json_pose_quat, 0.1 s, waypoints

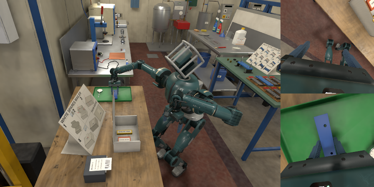R 370 -488 820, 11 22 -97, 89 -46 0, 39. L 369 241 994, 0 0 -100, 0 -100 0, 110. Base. Camera 1006 744 1721, -51 -67 -55, -81 58 5
{"right": {"position": [0.370, -0.488, 0.820], "rotation": [0.065, -0.849, -0.513, -0.104], "gripper": 0.039}, "left": {"position": [0.369, 0.241, 0.994], "rotation": [0.000, 1.000, 0.000, 0.000], "gripper": 0.110}, "base": [0.000, 0.000, 0.000]}

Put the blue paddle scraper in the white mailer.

{"right": {"position": [0.370, -0.488, 0.837], "rotation": [0.065, -0.848, -0.515, -0.104], "gripper": 0.036}}
